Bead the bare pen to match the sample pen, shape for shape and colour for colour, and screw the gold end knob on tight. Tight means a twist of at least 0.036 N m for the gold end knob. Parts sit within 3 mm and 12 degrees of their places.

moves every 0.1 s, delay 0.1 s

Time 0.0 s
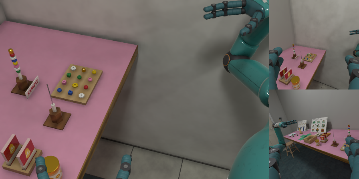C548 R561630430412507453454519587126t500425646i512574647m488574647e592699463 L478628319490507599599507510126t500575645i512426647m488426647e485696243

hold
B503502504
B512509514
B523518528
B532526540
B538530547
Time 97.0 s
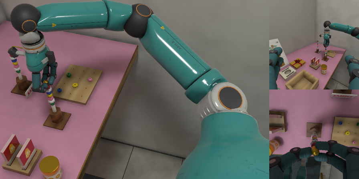C548 R434675414500600500530500596003t500489629i512510631m488507630e502634435 L448628283466507594594507534126t500575645i512426647m488426647e473696211

R499500501501552500500
R500499501500553500500
R500500501500552500500
R500500501501553500500e502493498
R500499501501553500500
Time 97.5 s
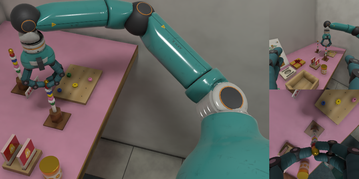C548 R434675414500600500592500539003t500489629i512510631m488507630e503632435 L448628283466507594594507534126t500575645i512426647m488426647e473696211

R500499501500553500500
R500500501500552500500
R500500501501552500500
R500499501501552500500e502493497
R501499501500553500500
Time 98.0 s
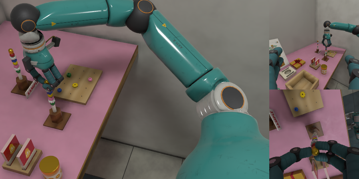C548 R434675414500600500578500437003t500489629i512510631m488507630e504629434 L448628283466507594594507534126t500575645i512426647m488426647e473696211

R501500500500552500500
R501500500501552500500
R501499500501552499500
R501499500500553500500t500505498i500494497e502492497
R501500500501552500500
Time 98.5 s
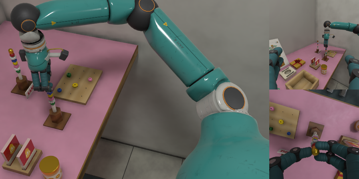C548 R434675415500600500491500400003t500489629i512510631m488507630e505626433 L448628283466507594594507534126t500575645i512426647m488426647e473696211

R501500500501552500500
R501500499501552500500
R501500499500549500500
R500500499500531500500
R500500500
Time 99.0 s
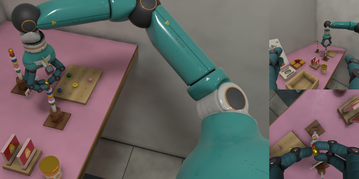C548 R434675414500600500419500441003t500489630i512510631m488507630e506623432 L448628283466507594594507534126t500575645i512426647m488426647e473696211

R500500500500502500500
hold
hold
Rt500504498i500496498
Rt500501499i500498499m500499500
Rt500499500i500501500m500501500
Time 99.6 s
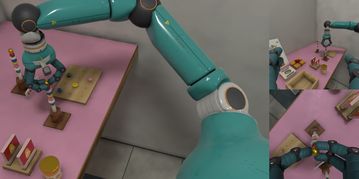C548 R434675414500600500414500450003t500489630i512510631m488507630e506623432 L448628283466507594594507534126t500575645i512426647m488426647e473696211

Rt500498500i500502500m500502500
Rt500497500i500503500m500504500
Rt500496500i500504500m500504500
Rm500504500
Rt500499500m500504500
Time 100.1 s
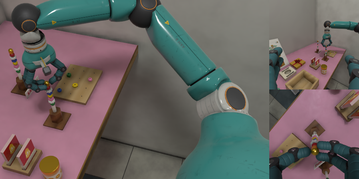C548 R434675414500600500414500450011t500484630i512514631m488511630e506623432 L448628283466507594594507534126t500575645i512426647m488426647e473696211

R500500500500496500500i500500499
R500500501500477500500
R499500501500456500500e499504502
R499500501499446500500
R499500500499444500500
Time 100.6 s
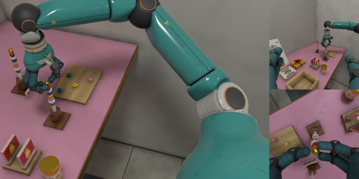C548 R434675415500600500435500424013t500484630i512515630m488514630e506624432 L448628283466507594594507534126t500575645i512426647m488426647e473696211

R499501500499444500500
R499500500499444500500e498504501
R499500500499443500500
R499500500500443500500
R499501500500444500500
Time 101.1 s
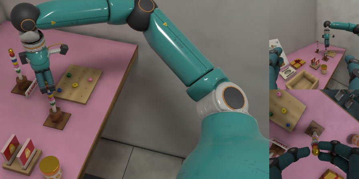C548 R434675414500600500543500410013t500484630i512515630m488514630e505627433 L448628283466507594594507534126t500575645i512426647m488426647e473696211

R499500499499444500500
R500500499499444500500e500503501
R500500499499444500500
R500499499499444501500
R500500500499443500500
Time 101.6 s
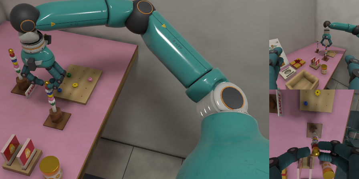C548 R434675414500600500598500481013t500484630i512515630m488514630e503630434 L448628283466507594594507534126t500575645i512426647m488426647e473696211

R500501500500443500500
R500501499499444500500e499503501
R501500499499444500500
R501500500499444500500
R501500500499444500500
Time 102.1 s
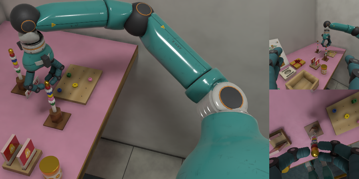C548 R434675414500600500557500582013t500484630i512515630m488514630e503633435 L448628283466507594594507534126t500575645i512426647m488426647e473696211

R501500500499444500500
R501500500499444501500e501502502
R501500500500444501500
R501500500500443500500
R500500500499443500500
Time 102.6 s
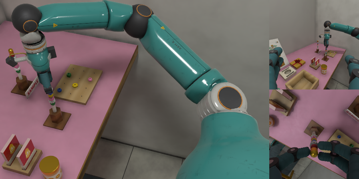C548 R434675414500600500457500590014t500484630i512515630m488514630e503635436 L448628283466507594594507534126t500575645i512426647m488426647e473696211

R500500501499444500500
R501500501500444500500e501501501
R501501501500443500500
R500500501499447500500
R500500501499467500500
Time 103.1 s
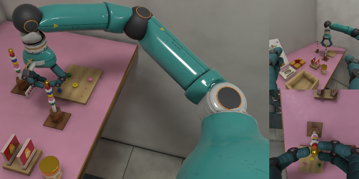C548 R435675414500600500400500509014t500484630i512515630m488514630e502637437 L448628283466507594594507534126t500575645i512426647m488426647e473696211

R500500500500488500500
R500500500
Rt500505499i500496500m500496500
Rt500506499i500495500
Rm500495500
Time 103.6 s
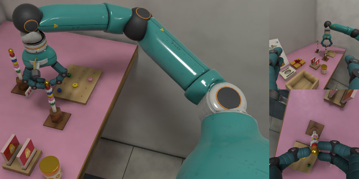C548 R435675414500600500401500489009t500486629i512513630m488513630e502638437 L448628283466507594594507534126t500575645i512426647m488426647e473696211

Rt500499500i500501500m500495500
R500500500500504500500i500501500
R500500500500522500500m500495501
R500500499500541500500t500501499i500498499m500500499
R500500499501550500500t500504498i500497498m500499498e500494498
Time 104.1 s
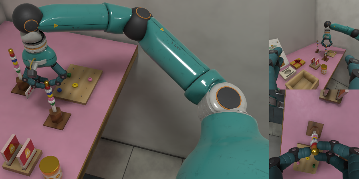C548 R435675414500600500401500511007t500486630i512513631m488507631e502638437 L448628283466507594594507534126t500575645i512426647m488426647e473696211

R499500499501552499500t500505498i500495498m500499498
R499500499500552500500t500505497
R499500499500552500500m500498499
R499500500501553500500t500504498i500496498m500497499
R499500500501553500500e501494498
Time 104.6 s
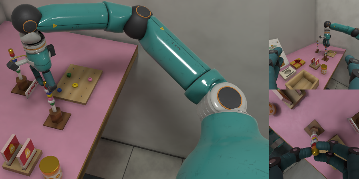C548 R434675414500600500453500588003t500489628i512511630m488506629e502636436 L448628283466507594594507534126t500575645i512426647m488426647e473696211

R499499500501553500500t500504498i500495498
R499499500501552500500m500499500
R499500500500552500500
R499500501500553500500
R499500501501553500500e502493498
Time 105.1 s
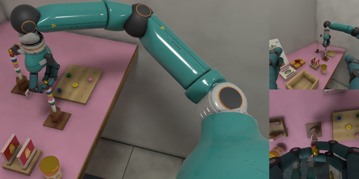C548 R434675414500600500547500588002t500489629i512511630m488505629e502634435 L448628283466507594594507534126t500575645i512426647m488426647e473696211

R499500501501552500500
R500499501501552500500
R500500501501552500500
R500500501500553500500
R500500501500553500500
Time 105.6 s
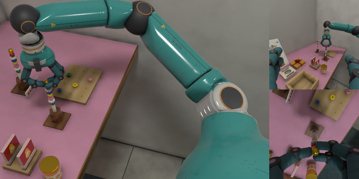C548 R433675414500600500598500520002t500489629i512511631m488505629e503631434 L448628283466507594594507534126t500575645i512426647m488426647e473696211

R500500502501553500500e502493498
R500500501501552500500
R501499501501552500500
R501500501500553500500
R501500500500553500500
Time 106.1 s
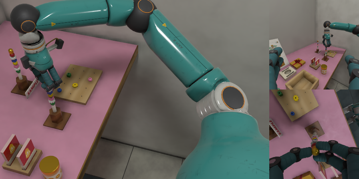C548 R434675415500600500564500424002t500489629i512511631m488505629e504629434 L448628283466507594594507534126t500575645i512426647m488426647e473696211

R501499500501552500500
R501500500501552500500e503492497
R501500499500553500500
R501499499500553500500
R501500500501553500500
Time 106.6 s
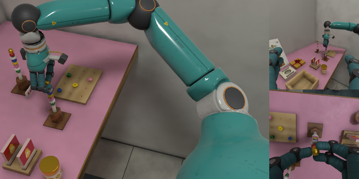C548 R434675414500600500482500402002t500489629i512511631m488505629e505626433 L448628283466507594594507534126t500575645i512426647m488426647e473696211

R501500500501552500500
R501500499501549500500
R500500499500531500500
hold
hold
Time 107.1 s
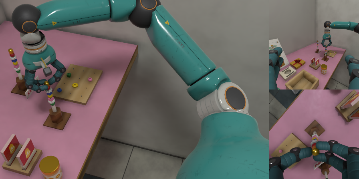C548 R434675414500600500414500450002t500489629i512511631m488505629e506623432 L448628283466507594594507534126t500575645i512426647m488426647e473696211

R500500501500500500500
Rt500503499i500496498
R500500500t500501500i500498500
Rt500499500i500501500m500501500
Rt500498500i500502500m500503500
Rt500497499i500503499m500504500
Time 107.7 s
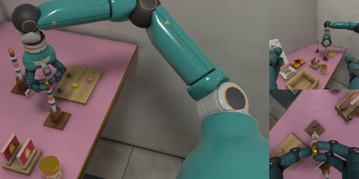C548 R434675414500600500414500450004t500488629i512512631m488505629e506623432 L448628283466507594594507534126t500575645i512426647m488426647e473696211

Rt500497499i500503499m500504500
Ri500503500
Rt500499500m500503500
R500500500500496500500i500500501m500505500e500497498
R500500500500477500500t500500501i500499500m500504501
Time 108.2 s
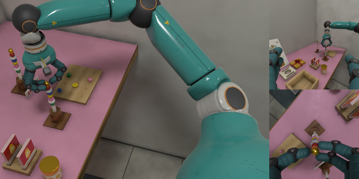C548 R434675414500600500414500450011t500484628i512516630m488510629e506623432 L448628283466507594594507534126t500575645i512426647m488426647e473696211

R500499501500456500500m500503501
R499500501499446500500
R499500501499444500500m500501501
R499500500499444500500
R499500500500444500500e498504501
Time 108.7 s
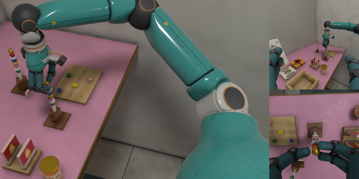C548 R434675415500600500482500402013t500484629i512515631m488514630e505626433 L448628283466507594594507534126t500575645i512426647m488426647e473696211

R499500500500444500500
R499500500499444500500
R499501500499444500500
R499500499499444500500e498503500
R500499499500443500500
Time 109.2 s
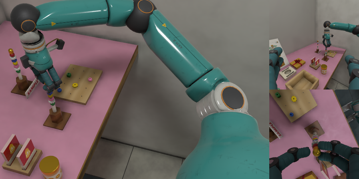C548 R434675414500600500576500435013t500484629i512515631m488514631e504629434 L448628283466507594594507534126t500575645i512426647m488426647e473696211

R500500499500444500500
R500501500499444500500
R500500500499444500500
R500500499499444500500
R500500499499443500500e500501500
